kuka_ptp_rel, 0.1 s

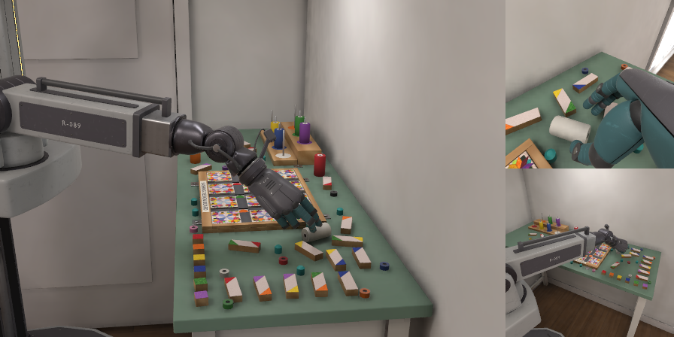R joints 7 85 46 -6 -36 58, 740 -66 52, 45 38 -81, 65 -76 0, 46, tips 15 17 122, 23 78 123, 7 78 123, -9 32 79, -18 32 71. Torso joints 550. Base. Camera 814 -1173 557, -16 93 -34, 99 17 0

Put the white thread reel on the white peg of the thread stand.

GRIP(46.0)
